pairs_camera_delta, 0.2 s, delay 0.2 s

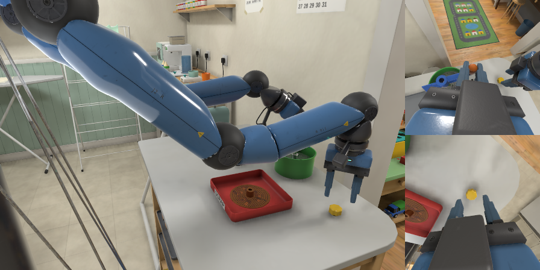R 350 147 688, 2 92 39, 88 17 -45, 48. L 329 -20 794, 82 55 17, -7 40 -92, 19. Base. Camera 476, -2 -92 -39

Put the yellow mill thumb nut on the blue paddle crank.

R: position x=-1 y=-1 z=+0 rotation rx=+0.0 ry=-0.2 rz=+0.2 | L: position x=-1 y=+9 z=+5 rotation rx=-0.1 ry=+0.0 rz=-0.2 grip=-19 | base forward=+0 left=+0 turn_left=+0.0
